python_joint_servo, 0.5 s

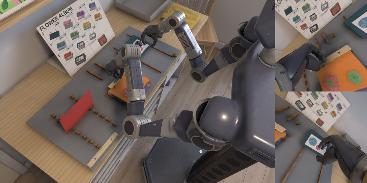R joints 19 27 -9 105 9 -94 -5, 520 -262 128, 0 0 -100, 100 -1 0, 30, tips 15 24 124, 23 69 125, 7 69 125, -10 40 66, -22 39 59. L joints 2 48 -44 80 15 -95 42, 542 9 105, -17 0 -98, -98 1 17, 5, tips 15 -34 124, 23 -52 124, 6 -57 126, -10 -42 58, -22 -41 52. Torso joints 602. Base. Camera 161 547 941, 24 -51 -83, -85 -53 7
right.servo_j([0.324, 0.465, -0.153, 1.824, 0.164, -1.634, -0.089])
right.gripper.move(0.030)
right.move_thumb(0.015, 0.024, 0.124)
right.move_index(0.023, 0.069, 0.125)
right.move_middle(0.007, 0.069, 0.125)
right.move_ring(-0.010, 0.040, 0.066)
right.move_little(-0.022, 0.039, 0.059)
left.servo_j([0.026, 0.838, -0.775, 1.405, 0.263, -1.658, 0.737])
left.gripper.move(0.005)
left.move_thumb(0.015, -0.034, 0.124)
left.move_index(0.023, -0.052, 0.124)
left.move_middle(0.006, -0.057, 0.126)
left.move_ring(-0.010, -0.042, 0.058)
left.move_little(-0.022, -0.041, 0.052)
torso.move(0.602)
base.move(0.000, 0.000, 0.000)

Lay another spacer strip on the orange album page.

right.move_thumb(0.015, 0.025, 0.124)
right.move_middle(0.007, 0.069, 0.126)
right.move_ring(-0.010, 0.040, 0.065)
right.move_little(-0.021, 0.039, 0.059)
left.servo_j([0.035, 0.828, -0.777, 1.413, 0.257, -1.647, 0.735])
left.gripper.move(0.000)
left.move_thumb(0.016, -0.040, 0.122)
left.move_index(0.023, -0.051, 0.124)
left.move_middle(0.006, -0.053, 0.124)
left.move_ring(-0.011, -0.042, 0.057)
left.move_little(-0.021, -0.041, 0.052)
